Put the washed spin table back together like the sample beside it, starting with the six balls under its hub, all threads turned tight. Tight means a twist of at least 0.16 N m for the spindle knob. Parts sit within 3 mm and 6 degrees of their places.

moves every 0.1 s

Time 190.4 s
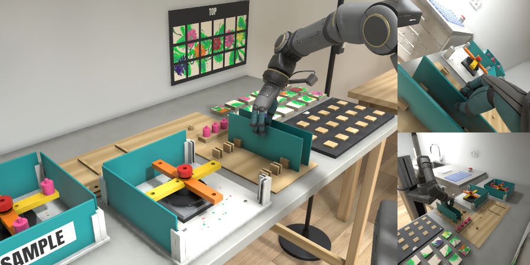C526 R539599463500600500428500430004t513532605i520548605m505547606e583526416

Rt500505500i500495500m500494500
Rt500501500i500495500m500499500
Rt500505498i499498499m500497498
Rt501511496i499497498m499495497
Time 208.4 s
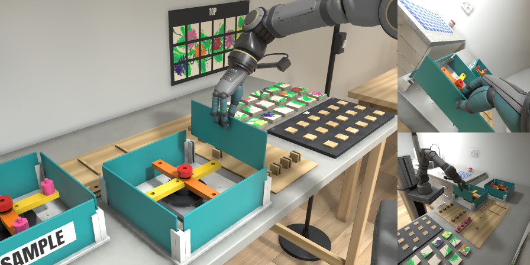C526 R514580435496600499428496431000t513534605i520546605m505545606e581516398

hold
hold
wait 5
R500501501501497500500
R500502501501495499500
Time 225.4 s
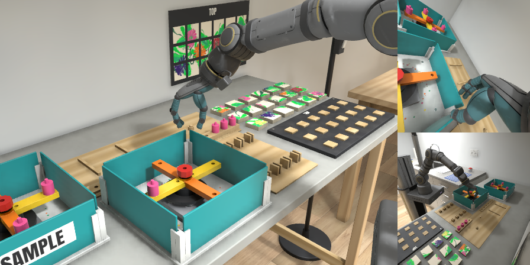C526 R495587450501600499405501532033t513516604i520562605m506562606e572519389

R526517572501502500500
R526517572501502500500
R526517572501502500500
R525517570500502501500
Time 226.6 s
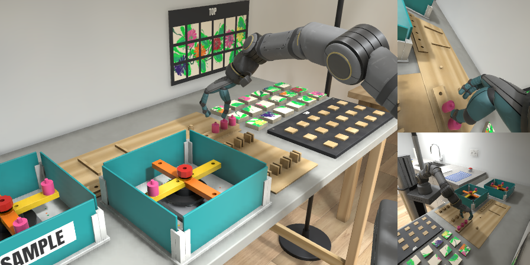C526 R511600494500600500407500536033t513516604i520562605m506562606e570540418

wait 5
R500500499
hold
hold
hold
hold
R500510499
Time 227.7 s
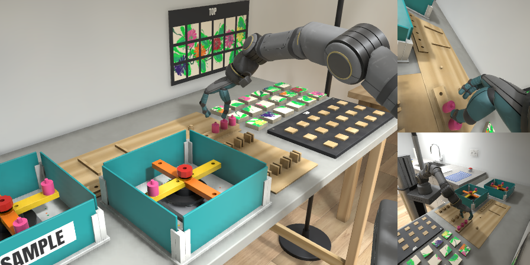C526 R511600494500600500407500536033t513516604i520562605m506562606e570539418

R500519499
R501527498e495507502
R501527499t500503500i500497500m500496500e495508502
R501520499t500505500i500495500m500494500
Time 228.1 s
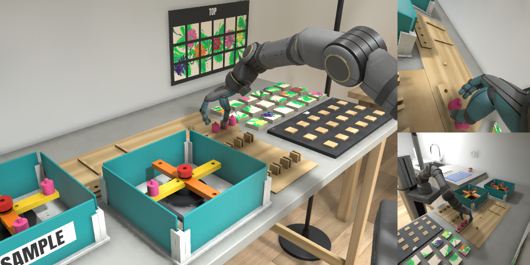C526 R511607493500600500407500536032t513517604i520561605m506562606e569541418

R500512499
R500505500t500504500i500495500m500494500
Rt500504500i500495500m500494500
Ri500495500m500494500
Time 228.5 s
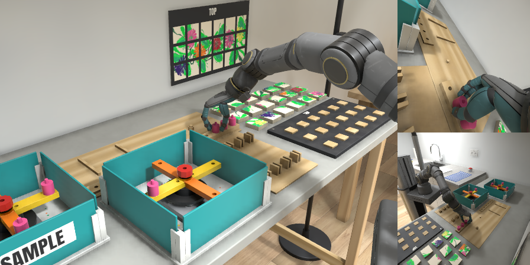C526 R511610493500600500407500536021t513522604i520555605m506555606e569542418

Rt500504500i500495500m500499499
Rt500499500i500495500m500500499
Rt500501500i500498500m500498499
Rt500505499i499498499m500494499
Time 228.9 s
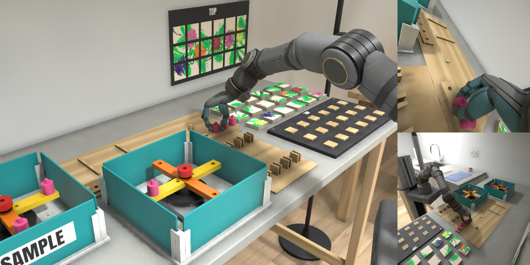C526 R511610493500600500407500536018t513522605i521552606m506554605e569542418

Rt501511497i499497498m499493498
Ri499496498
Rm499493498
Ri499495499
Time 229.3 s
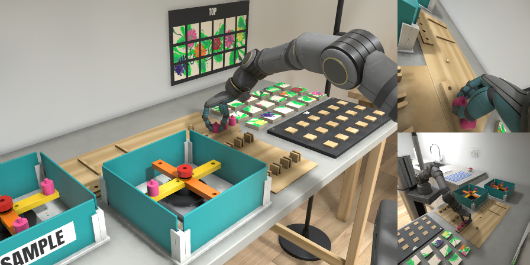C526 R511610493500600500407500536016t513524604i520552605m505553606e569542419

Rt500510498
R500494499m500493497
R500485499t500511497
R500472493500499500500i499495498
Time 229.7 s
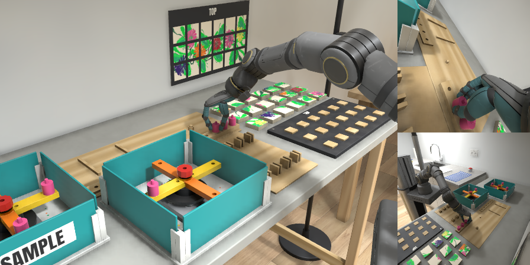C526 R511609493500600500407500536015t513524605i520551605m505552606e569541418

R500459482500497500500
R499453467499495500500
R498453453499492501500t500512496
R497458442499491501500
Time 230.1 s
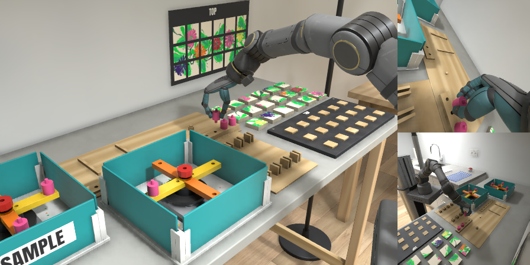C526 R511598487500600500406500533015t513524604i520551605m505552606e571532412

R497463435499490501500t500514496i499494498m500492497
R497467431499489500500
R497469430499489500500
R496473429499489500500
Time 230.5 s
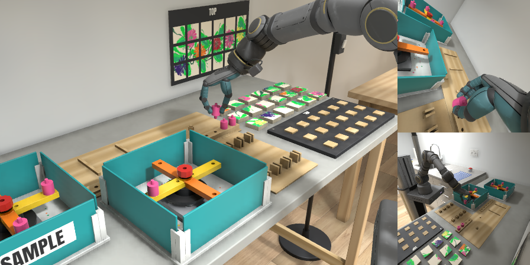C526 R509585465499600499402499522015t513524604i520551605m505552606e577519398

R496476428499489500500
R496485427499488500500
R496496427499488500500
R496514435499490500500
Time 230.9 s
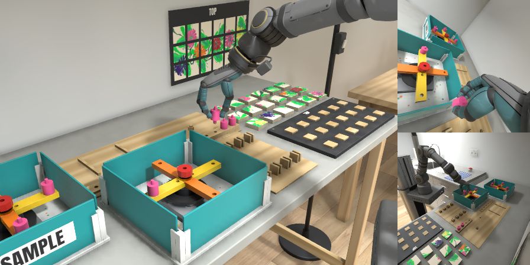C526 R508579442498600499400498509015t513524604i520551605m505552606e586511388

R497532450499492500500
R498540468
R499538484
R500528494500499500500
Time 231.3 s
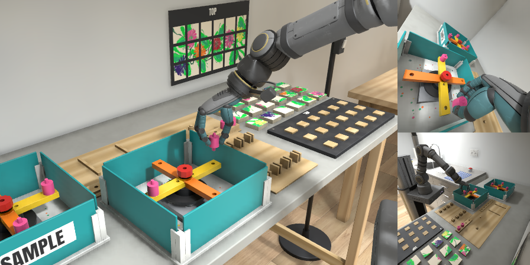C526 R507589428498600498400498502015t513524604i520551605m505552606e588510386

hold
R501507500
hold
hold
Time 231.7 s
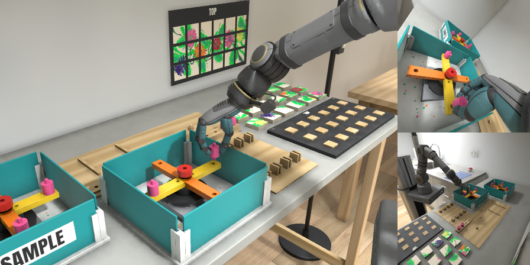C526 R507593428498600498400498502015t513524604i520551605m505552606e587511386

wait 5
R498502500502500499500
R497504500505500498500
R497505500
R499504500
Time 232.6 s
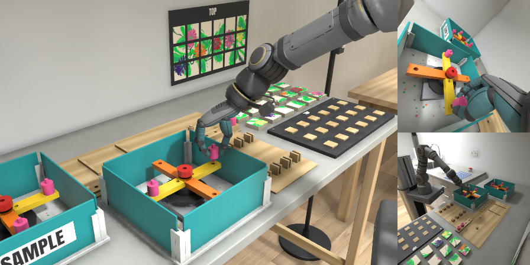C526 R507594428499600501400499502015t513524604i520551605m505552606e587511386

R500503500
R500503500
R500503500
R500504501e496501498
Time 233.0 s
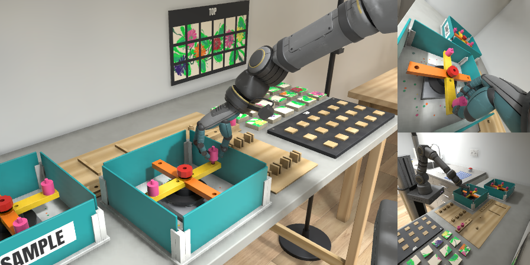C526 R506595428500600503400500502015t513524604i520551605m505552606e586511386

hold
hold
hold
hold
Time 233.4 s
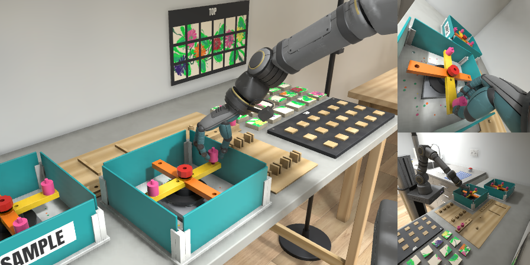C526 R507596428500600503400500502015t513524604i520551605m505552606e585511385

R500500500
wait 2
R500502500
R500504501t499513496
R500505501
R500505501
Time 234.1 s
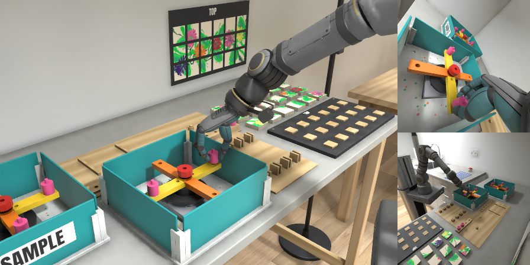C526 R507597428500600503400500502015t512524604i520551605m505552606e585511385

R500504500
Rt500510497i499496499m500494497
R500500500t500503499i500499500m500498499
Rt500499500i500501500m500501500
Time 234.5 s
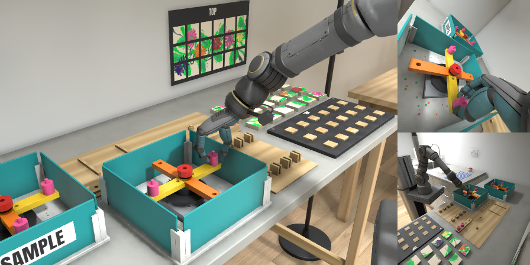C526 R507598428500600503400500502016t512523604i520551605m505553606e585512386

Rt500499500i500501500m500501500
R500499501t500498500i500502500m500502500
Rt500498500i500503500m500502500
Rt500495500i500506500m500507500
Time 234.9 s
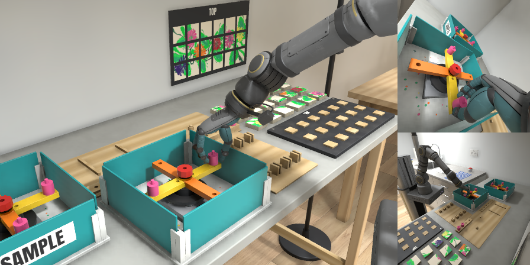C526 R507598428500600503400500502020t512521604i520553605m505554606e585512386

Rt501496500i500506500m500506499
Rt501498500i500505500
hold
hold
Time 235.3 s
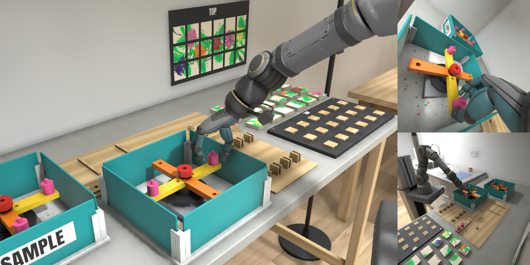C526 R507598428500600503400500502029t512518604i520559605m505561605e585512386

R500490500
R500479502t500498500i500503500m500502500
R501464507500501500500
R502456516500502500500i500502500m500501500
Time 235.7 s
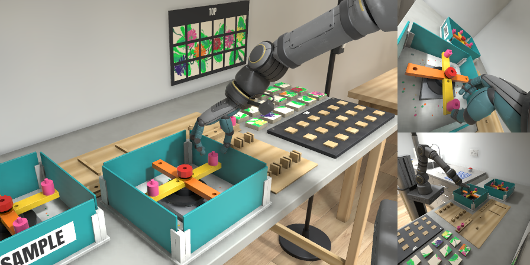C526 R507593428500600503400500502032t512517604i520561605m505562605e587511385

R505459535500505500500
R507470552499507500500
R510487566499509500500
R510502572499510500500
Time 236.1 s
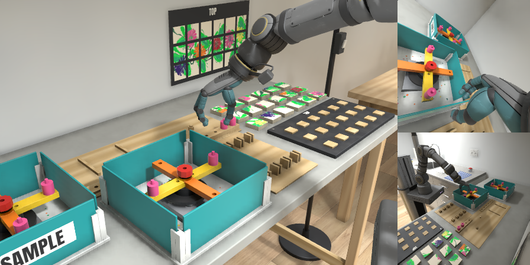C526 R509582444500600502400500510033t512516604i520562605m505562605e586511387

R511512574499510500500
R511518574499510500500
R511521573500510500500
R511522573500510501500
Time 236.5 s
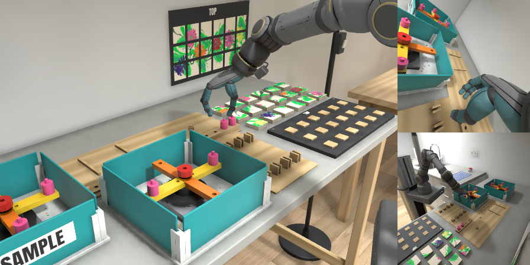C526 R512586464501600501402501519033t512516604i520562605m505562605e578518398

R510523572500510501500
R510523572500510501500e484542544
R510523568500510500500
R510522562500509500500
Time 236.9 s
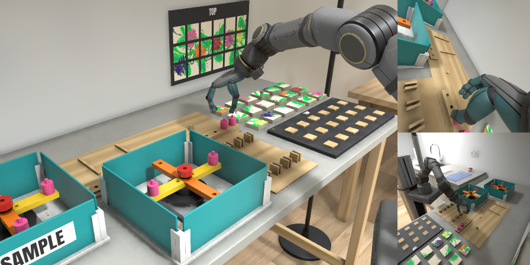C526 R516594487500600500404500530033t512516604i520562605m505562605e572531412

R507520548500507501500
R505518533500505501500
R502513517
hold
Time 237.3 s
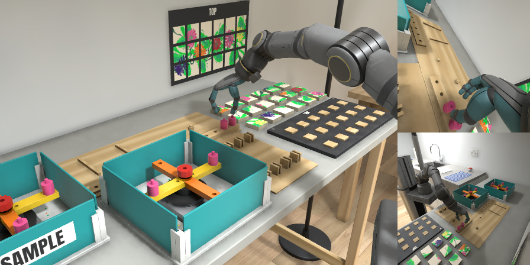C526 R518600500500600499407500536033t512516604i520562605m505562605e572542421

R500502502
hold
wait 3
R500510500
R500520499
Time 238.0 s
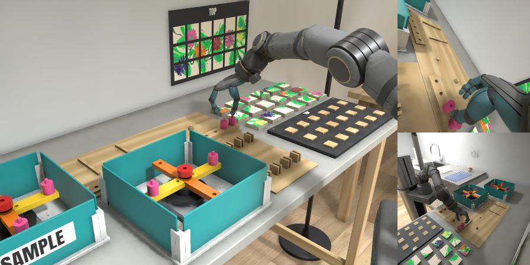C526 R518600500500600500407500536033t512516604i520562605m505562605e572542422

R500528499
R500527499t501503500i500498500m500497500
R500520500t501505500i500496500m500495500
Ri500496500
